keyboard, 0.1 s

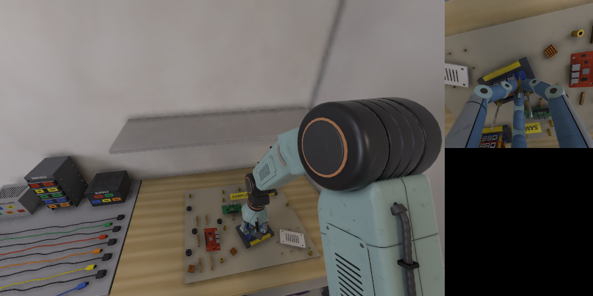R 114 642 379, 0 100 0, -86 0 52, 8, tips 0 -11 147, 11 6 146, -11 6 146. Base. Camera 734, 0 56 83, 100 0 0

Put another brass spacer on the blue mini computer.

> f10 x8
